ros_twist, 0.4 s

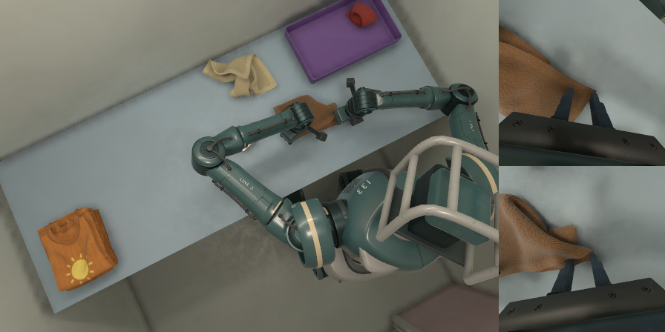R 369 -58 829, 5 2 -100, 15 -99 -1, 31. L 352 125 832, -6 -2 -100, -51 86 1, 31. Base. Camera 129 351 2061, 13 -4 -99, -25 -97 0

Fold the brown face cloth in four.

right_twist: {linear: {x: 0.000, y: 0.000, z: -0.022}, angular: {x: 0.00, y: 0.00, z: 0.00}}
right_gripper: {position: 0.031}
left_twist: {linear: {x: -0.004, y: -0.008, z: -0.034}, angular: {x: 0.02, y: -0.02, z: -0.40}}
left_gripper: {position: 0.031}
cmd_vel: {linear: {x: 0.000, y: 0.000}, angular: {z: 0.000}}
